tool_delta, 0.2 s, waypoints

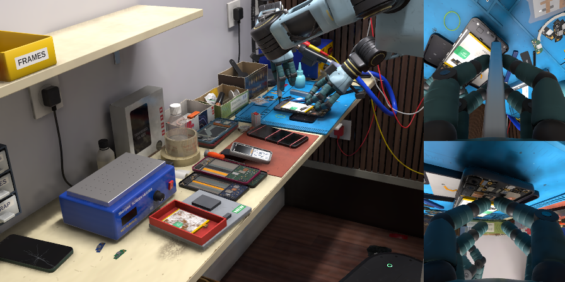R 273 604 1542, -71 70 5, -7 0 -100, 2, tips 17 -11 129, 19 7 127, -19 17 131, -19 -16 131. L 201 564 1618, 19 98 1, -18 3 98, 7, tips 19 13 131, 19 -10 131, -19 -3 129, -19 7 131. Base. Camera 645, -2 42 91, 100 5 0

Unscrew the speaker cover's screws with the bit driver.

R506499506500501500515t501494502i500509504m500500500r500501500 L505513503486497426493t499484493i498524487m500518489r500478488 B500500500
